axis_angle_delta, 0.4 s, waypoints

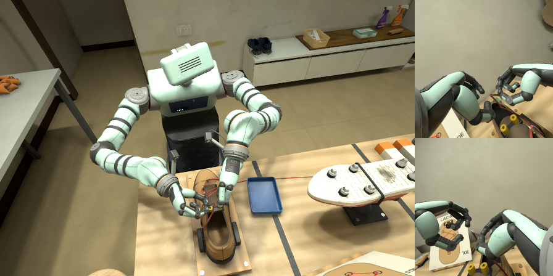R 797 -26 184, 36 90 -25, 90 -28 32, 0, tips 15 32 91, 16 43 91, 6 37 56. L 794 0 200, 36 -38 -85, -86 21 -46, 10, tips 14 -23 90, 15 -56 91, 6 -36 62. Base. Camera 1032 -51 705, -67 10 -74, 21 98 -6

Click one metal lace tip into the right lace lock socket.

right position: 0.0 0.2 0.1; rotation: 0.64 -0.67 -0.36 0.2; thumb: 0.0 0.3 -0.1; index: 0.0 -0.2 -0.1; middle: 0.0 0.0 0.1
left position: 0.0 0.0 0.0; gripper: 1.1; thumb: 0.0 0.1 0.0; index: 0.0 0.0 0.0; middle: 0.0 0.0 0.0
base: 0.0 0.0 0.0
